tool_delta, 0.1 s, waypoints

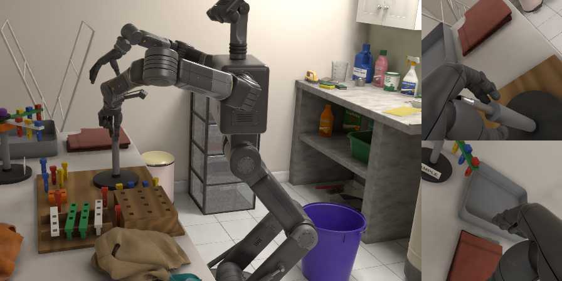R -422 416 2066, 0 100 0, -99 0 -12, 96, tips 15 -12 123, 21 106 124, 4 106 125, -13 107 122, -28 104 102. L -328 549 1729, 1 100 -1, 34 -1 -94, 35, tips 15 -22 125, 24 -72 126, 6 -72 125, -10 -40 66, -22 -40 59. Base. Camera 1542, 1 30 95, 100 -4 0

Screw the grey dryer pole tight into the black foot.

R499501501500500500500t500500500 L501499500500500462501t500500500m500499500l501500500 B500500500
